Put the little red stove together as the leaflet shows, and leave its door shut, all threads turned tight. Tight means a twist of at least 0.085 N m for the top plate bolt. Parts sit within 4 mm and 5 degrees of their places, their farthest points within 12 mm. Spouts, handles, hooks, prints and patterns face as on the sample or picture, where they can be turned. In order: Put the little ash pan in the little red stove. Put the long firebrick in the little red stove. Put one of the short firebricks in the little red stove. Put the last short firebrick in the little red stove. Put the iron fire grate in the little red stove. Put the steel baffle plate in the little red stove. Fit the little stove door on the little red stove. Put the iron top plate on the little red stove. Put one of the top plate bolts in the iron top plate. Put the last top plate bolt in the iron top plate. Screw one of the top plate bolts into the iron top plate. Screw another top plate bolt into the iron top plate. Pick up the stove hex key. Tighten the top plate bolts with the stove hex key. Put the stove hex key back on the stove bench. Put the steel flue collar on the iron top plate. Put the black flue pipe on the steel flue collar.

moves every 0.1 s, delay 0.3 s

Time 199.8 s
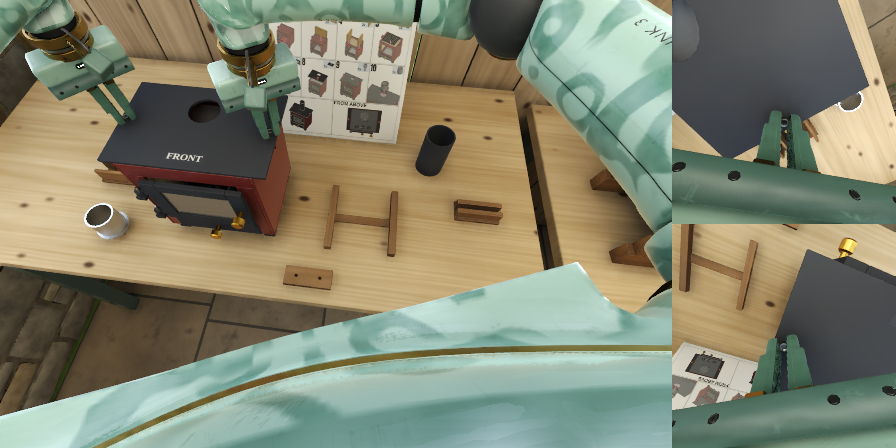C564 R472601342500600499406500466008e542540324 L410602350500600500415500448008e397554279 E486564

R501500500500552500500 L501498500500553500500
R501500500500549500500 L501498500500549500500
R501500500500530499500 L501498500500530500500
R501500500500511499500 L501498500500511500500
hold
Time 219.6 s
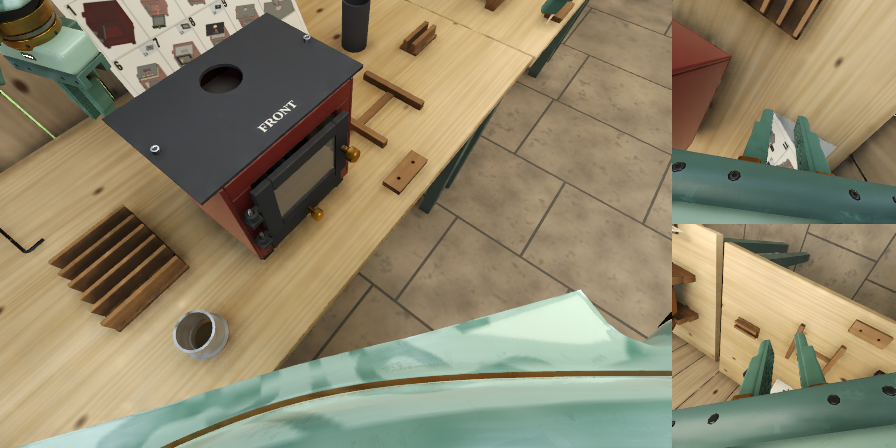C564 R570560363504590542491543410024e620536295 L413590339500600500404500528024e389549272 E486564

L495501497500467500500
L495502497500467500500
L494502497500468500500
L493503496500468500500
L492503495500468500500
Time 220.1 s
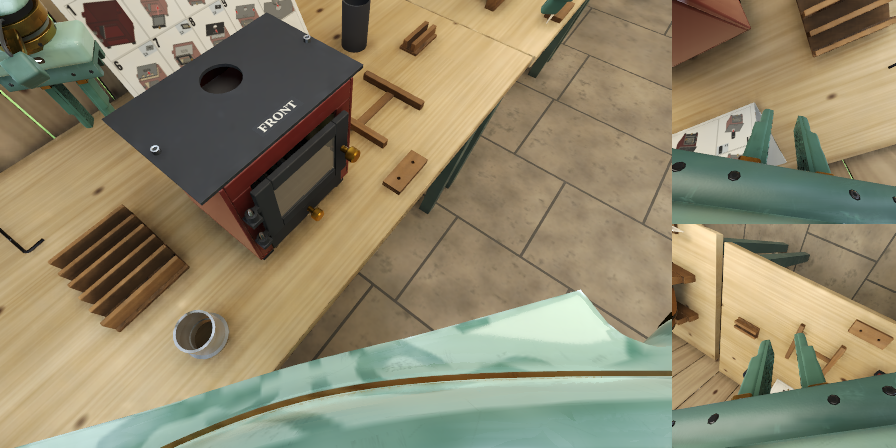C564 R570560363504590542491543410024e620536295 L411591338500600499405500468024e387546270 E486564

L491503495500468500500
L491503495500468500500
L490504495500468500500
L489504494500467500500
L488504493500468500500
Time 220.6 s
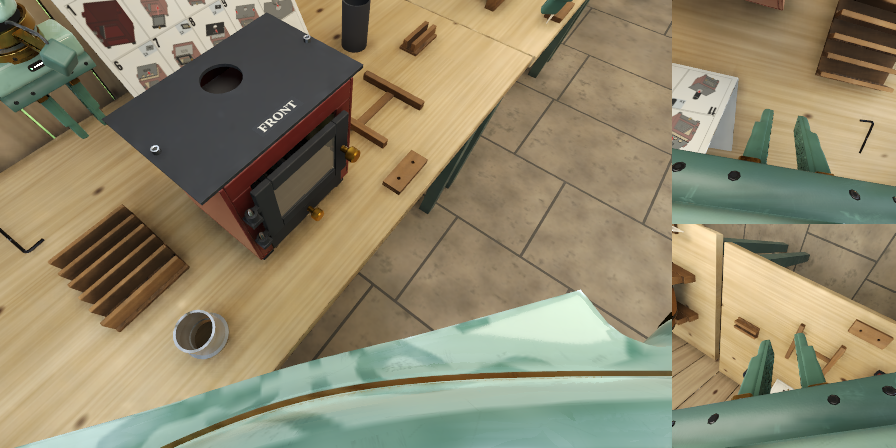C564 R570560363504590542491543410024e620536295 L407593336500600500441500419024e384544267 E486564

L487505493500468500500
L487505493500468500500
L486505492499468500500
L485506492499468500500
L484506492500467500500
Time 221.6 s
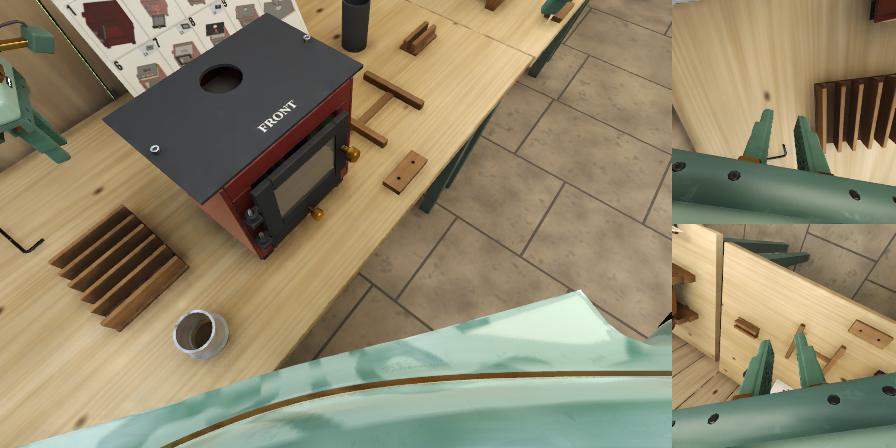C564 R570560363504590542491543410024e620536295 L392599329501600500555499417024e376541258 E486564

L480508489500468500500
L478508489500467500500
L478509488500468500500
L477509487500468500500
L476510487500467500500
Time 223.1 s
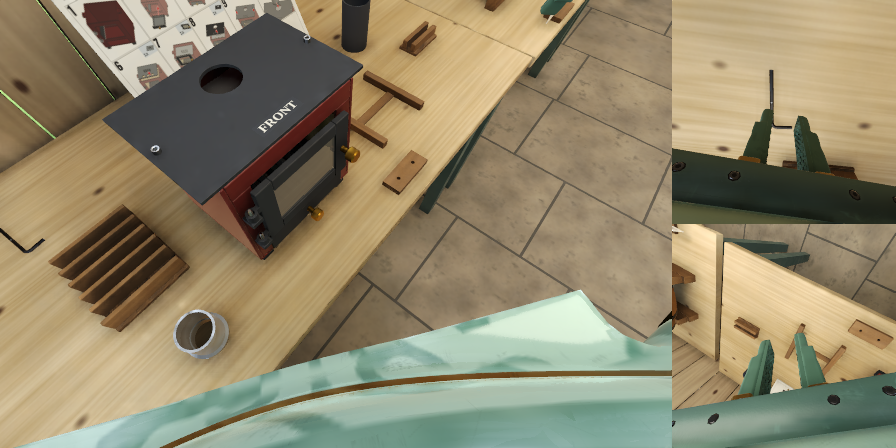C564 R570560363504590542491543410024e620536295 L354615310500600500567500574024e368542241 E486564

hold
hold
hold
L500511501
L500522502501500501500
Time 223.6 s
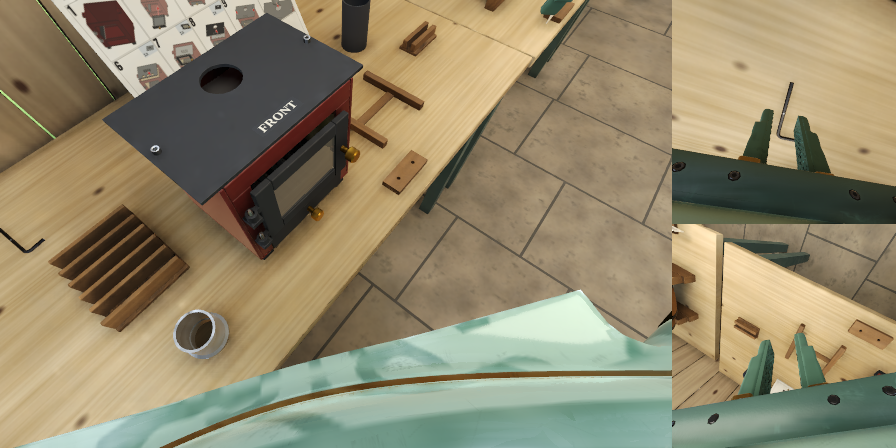C564 R570560363504590542491543410024e620536295 L350616308501600500555500584024e368543240 E486564

L500527502
L500525503
L500518501500501500500
L500512500
L500508500
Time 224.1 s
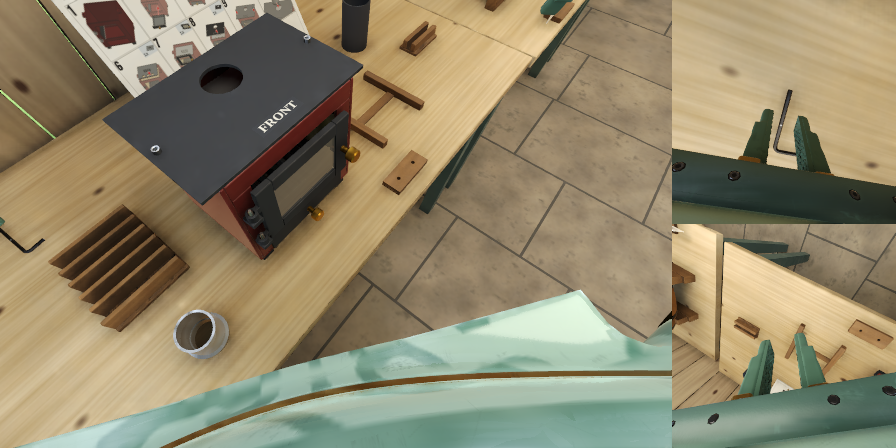C564 R570560363504590542491543410024e620536295 L350625308500600500555500584024e369546242 E486564

L500507500
hold
hold
hold
L500500499500500500475
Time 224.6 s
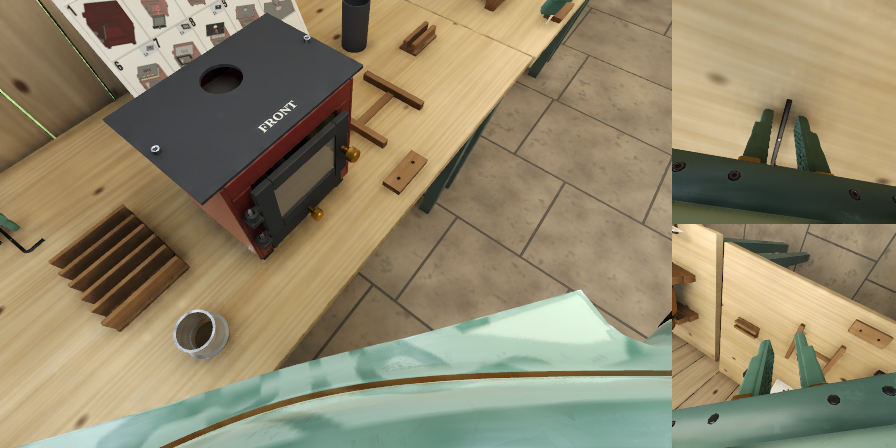C564 R570560363504590542491543410024e620536295 L350631309500600500556500583024e371550244 E486564

hold
hold
hold
L500496500
L500490500
L500484500
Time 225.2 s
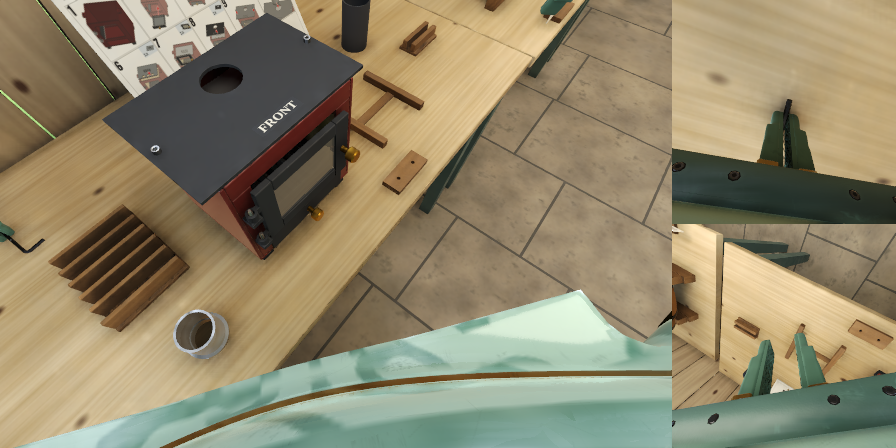C564 R570560363504590542491543410024e620536295 L350631309500600500556500583004e371550244 E486564

L501481500
L501485499
hold
L500499500
L500500500
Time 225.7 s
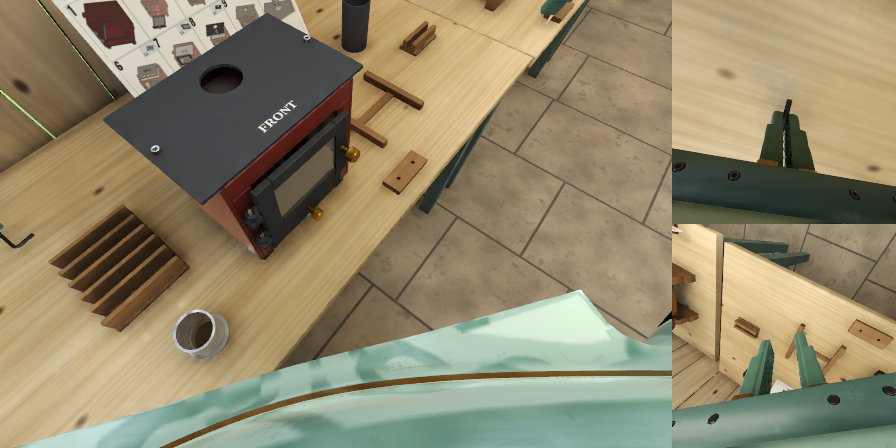C564 R570560363504590542491543410024e620536295 L350625309500600500556500583004e370547243 E486564

hold
R500498499 L500497499
R500492499e500494499 L500491500501500500500e501496498
R501484499e499486497 L500484500e503492497
R501477498501500500500e499480497 L500478499e505488498
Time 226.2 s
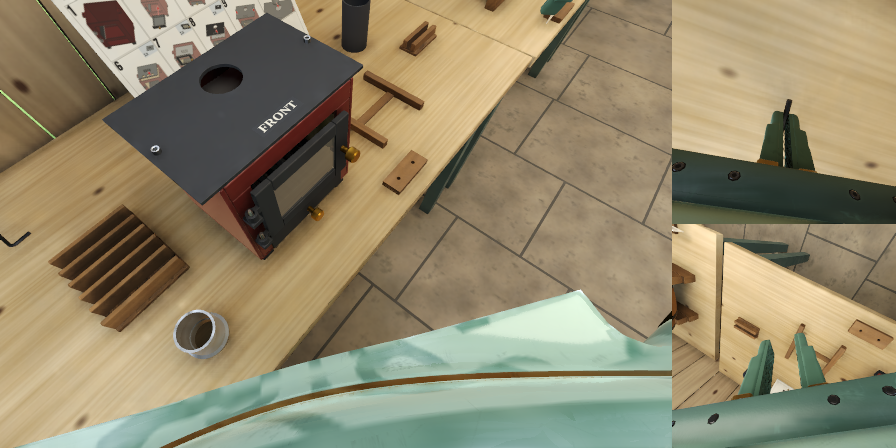C564 R570560363504590542491543410024e620536295 L350624309500600500556500583004e369546242 E486564

R501474498e498478498 L500474499e505487498
R500476499e498479498 L500476500500500501500e505486498
R500478500e498480498 L500478500e505485499
R500479500e498480498 L500479500e505485500
R500481499e498481498 L500481499e506486501
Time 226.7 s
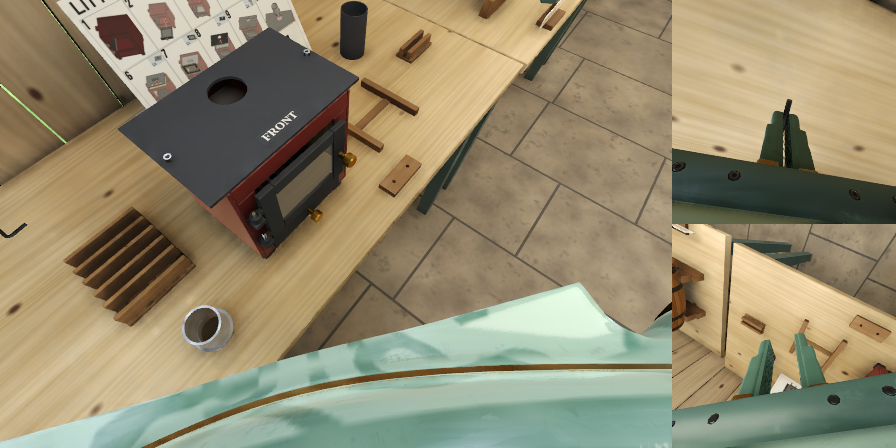C564 R569558366504590543491544410024e618537297 L349621312500600501556499583004e370550244 E486564

R500480500e498480497 L500480500e506485501
R500479500e498479498 L501480500e506484501
R500480500e498479498 L500480499e506484501
R500480500e498479498 L500480500e507485502
R500480500e499479498 L500480500e507485502
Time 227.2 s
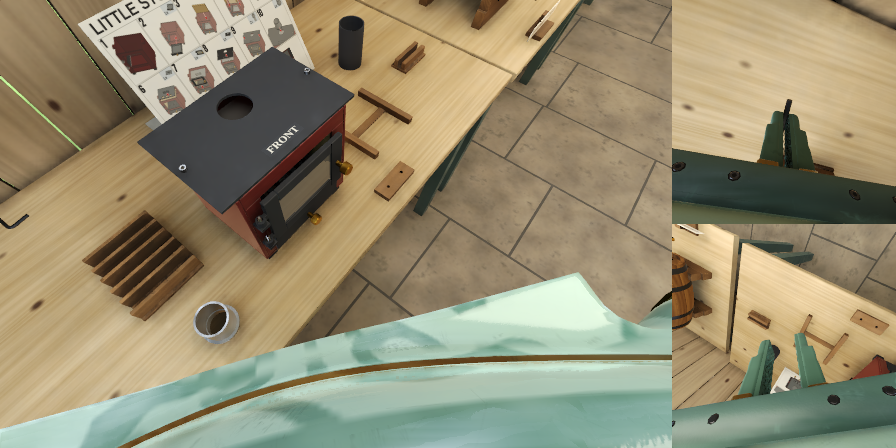C564 R568558370504590543491543410024e616537300 L348621316499600501555499583004e372553249 E486564

R500482500e499480498 L501482500e508486503
R500488500e499483497 L500487499e509489504
R500495500499500500500e500491499 Le506498503
hold
hold
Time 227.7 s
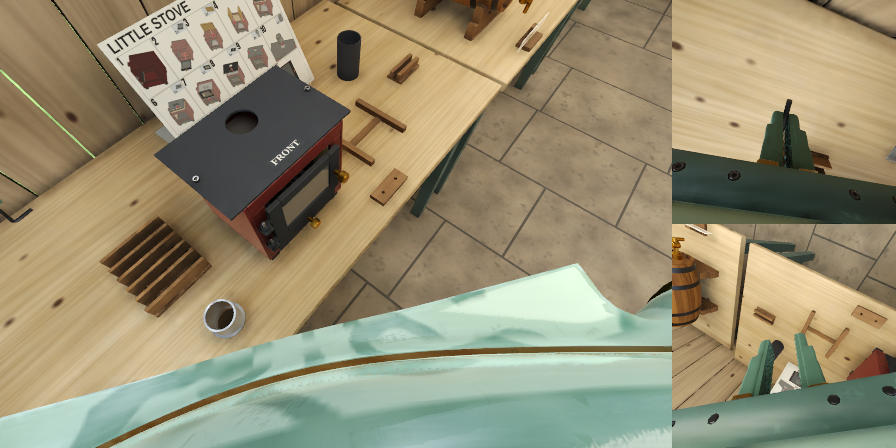C564 R567559374504590543491543410024e614537303 L347623320500600501556499583004e375557253 E486564

L499497501500500500500
hold
L502498499
L509493502498506502500
L518484505495515504500
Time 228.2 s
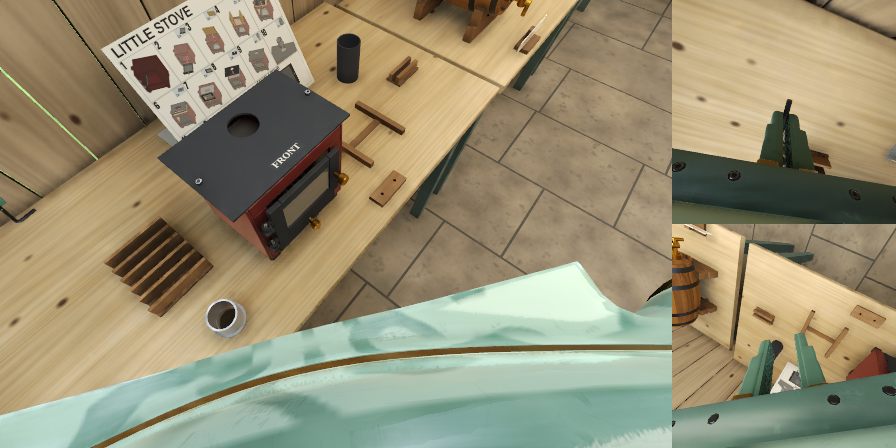C564 R567561374504591542491542410024e614537303 L347625320499600501556500583004e376558254 E486564

L526477508493521507500
L530475509492524508500
L532475510492526509500
L533476510493526510500
L535478509494526510500
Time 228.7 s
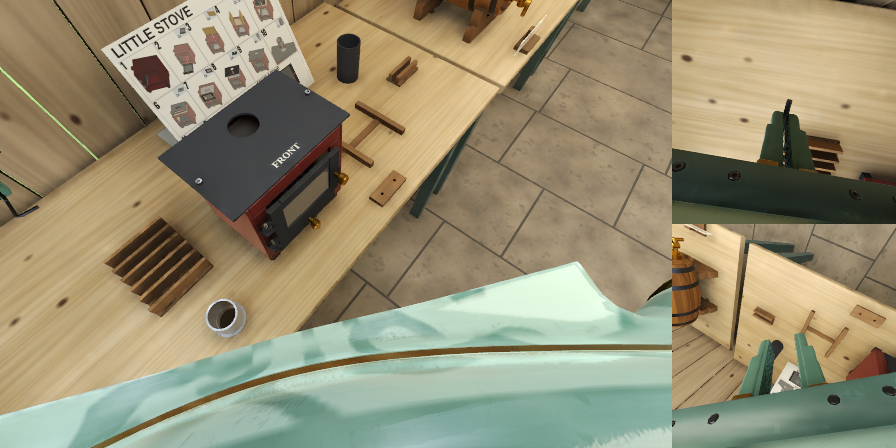C564 R567561374504591542491542410024e614537303 L356617323491599495573510568004e376556255 E486564

L535479509495525510500
L536480508496525511500
L536481508497525512500
L538483508499526512500
L538484508500526512500
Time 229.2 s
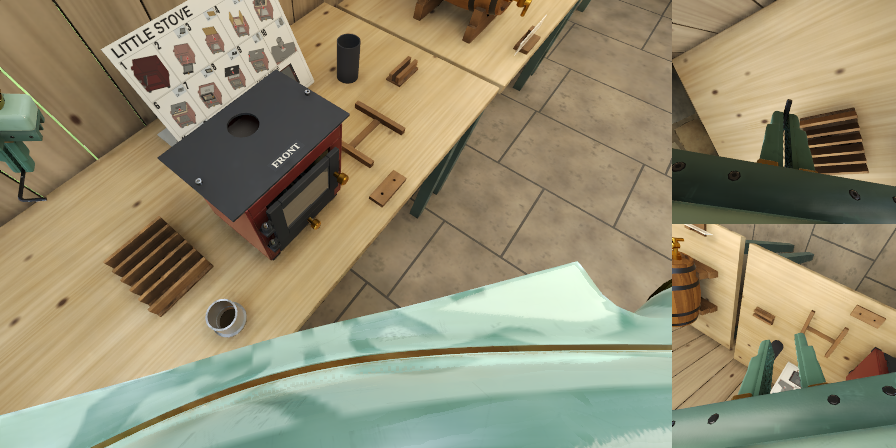C564 R567561374504591542491542410024e614537303 L374605328469595494591532525004e378553260 E486564

L539485508501525511500
L539486508502525511500
L540486507503525511500
L541487506504526511500
L541488506506526510500
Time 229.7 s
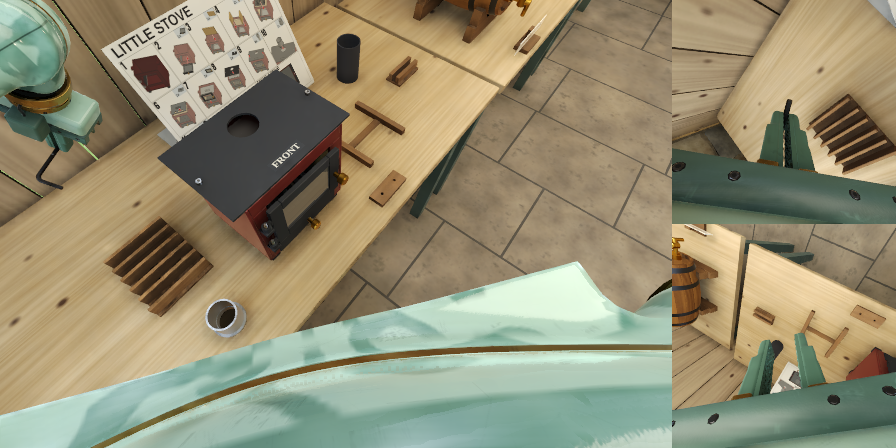C564 R567561374504591542491542410024e614537303 L394597333449585514583552482004e381552265 E486564

L542490506507525510500
L542490505508525509500
L542491504508526509500
L542491503509526508500
L542492502510526506500
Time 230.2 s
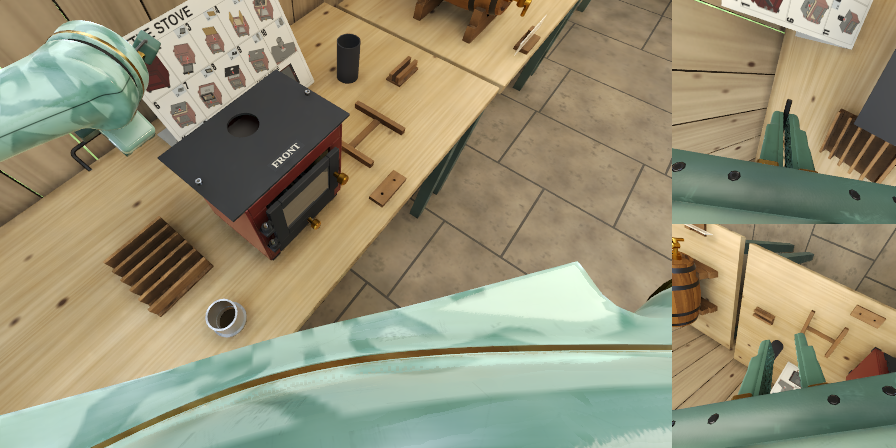C564 R567561374504591542491542410024e614537303 L417590336448571547555570454004e385554269 E486564

L541492501511525505500
L541493499511525504500e498497499
L540494498511526503500e495494498
L539494497512526503500e493493496
L538495496512526501500e493493495
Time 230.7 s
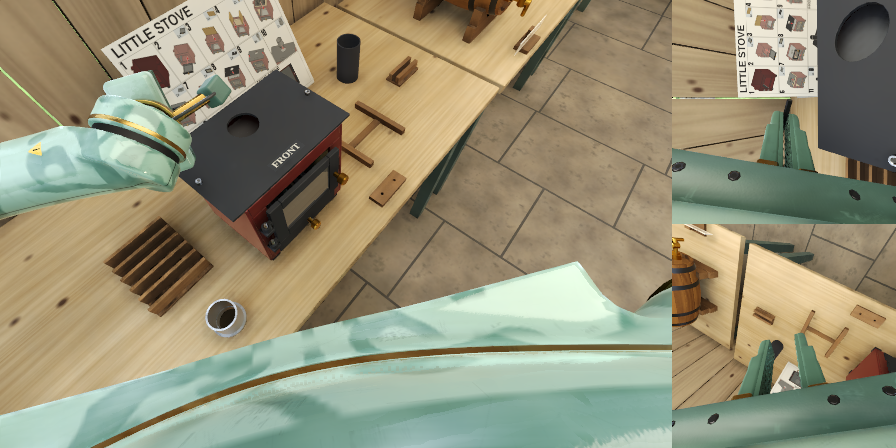C564 R567561374504591542491542410024e614537303 L440586338470554579521584451004e388558270 E486564

L538494495512526500500e492492495
L536495493512526499500e491493493
L534496492512526498500e490493492
L532496490512527496500e490493491
L530496489511526495500
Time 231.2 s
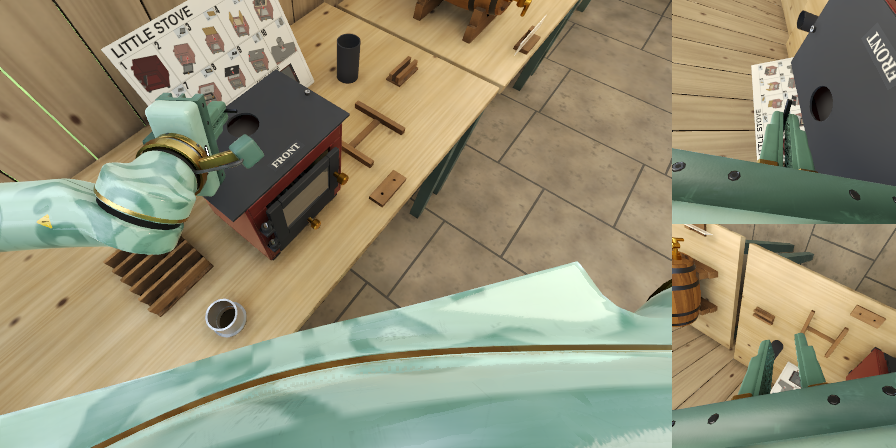C564 R567561374504591542491542410024e614537303 L461583335511533594498594467004e385554269 E486564

L528496488510526494500
L525496486510526494500
L522497485509525493500
L518498486508522493500e497515488
L510500491505514496500e499511492
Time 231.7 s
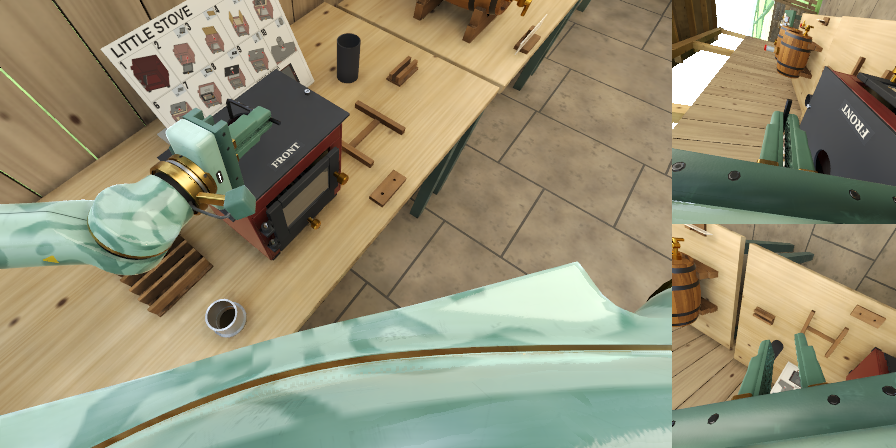C564 R567560374504591542491542410024e614537303 L478580329556511582495599490004e381553264 E486564

L503501497502506499500
hold
hold
hold
hold
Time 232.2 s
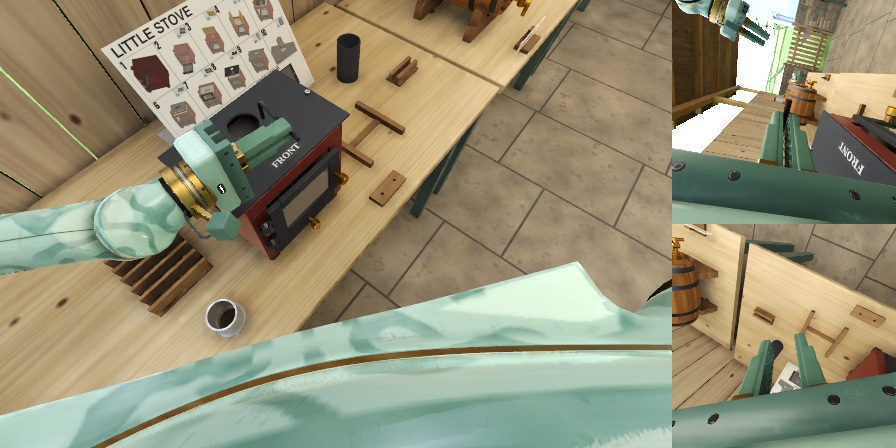C564 R567561374504591542491542410024e614537303 L485580324576499565500600501004e380558260 E486564

L499500501
hold
L499499500
hold
L500499500
hold
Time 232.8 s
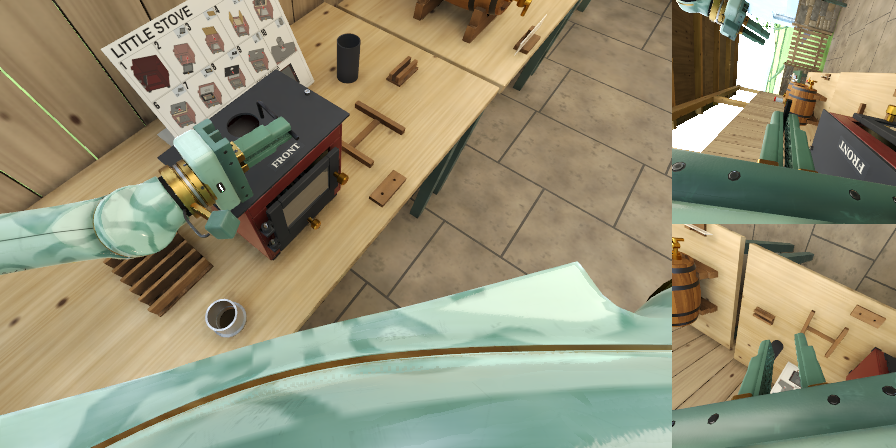C564 R567561374504591542491542410024e614537303 L484580325576499565500600501004e380558259 E486564

R495500498500496500500
R483502493498488500500
R470503488496480500500
R461504485495474499500
R456505483495471499500
R456505482495470498500
